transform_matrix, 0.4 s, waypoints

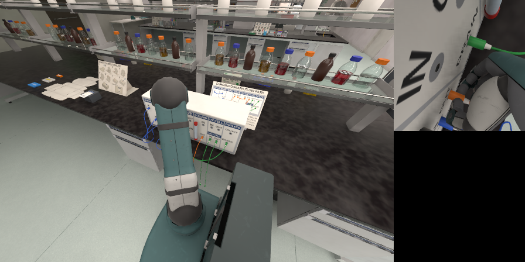R 379 -454 904, 73 -50 -46, -53 1 -85, 0, tips 17 35 105, 18 57 108, 6 45 63. Base. Head -66 46. Camera -26 101 1559, 29 -64 -72, -91 -41 0
matrix: -0.425 -0.530 0.734 0.379 -0.868 0.007 -0.497 -0.454 0.258 -0.848 -0.462 0.904; gripper: 0.000; thumb: 0.017 0.035 0.105; index: 0.018 0.057 0.108; middle: 0.006 0.045 0.063
base: 0.000 0.000 0.000
head: -1.149 0.798

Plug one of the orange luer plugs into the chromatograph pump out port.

matrix: -0.425 -0.527 0.736 0.380 -0.867 0.004 -0.498 -0.455 0.259 -0.850 -0.459 0.905; gripper: 0.001; thumb: 0.020 0.048 0.098; index: 0.021 0.044 0.100
base: 0.000 0.000 -0.001
head: -1.147 0.798
